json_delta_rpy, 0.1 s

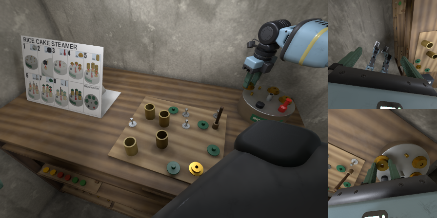R 402 -665 135, 0 1 -100, -21 -98 -1, 32. L 376 163 291, 0 0 -100, 27 -96 0, 110. Base. Head -36 45. Camera 170 -48 535, 57 -42 -71, -59 -81 0

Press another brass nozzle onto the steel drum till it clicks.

{"right": {"position": {"x": -4.5, "y": -16.9, "z": -1.9}, "rotation": {"roll": 0.0, "pitch": 0.5, "yaw": 1.9}, "grip": 0.20}}
